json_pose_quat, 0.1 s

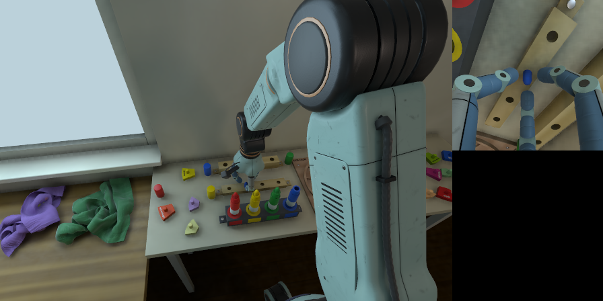R 383 -85 44, 0 0 -100, 94 -33 0, 27, tips 0 -21 147, 19 11 146, -19 10 146. Base. Camera 45 173 661, 59 -32 -74, -47 -88 0
{"arm": {"position": [0.383, -0.085, 0.044], "rotation": [0.002, -0.817, -0.577, 0.000], "gripper": 0.027, "thumb": [0.000, -0.021, 0.147], "index": [0.019, 0.011, 0.146], "middle": [-0.019, 0.010, 0.146]}, "base": [0.000, 0.000, 0.000]}

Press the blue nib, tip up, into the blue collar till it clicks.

{"arm": {"position": [0.382, -0.085, 0.038], "gripper": 0.018, "thumb": [0.000, -0.016, 0.147], "index": [0.015, 0.009, 0.146], "middle": [-0.015, 0.008, 0.146]}}
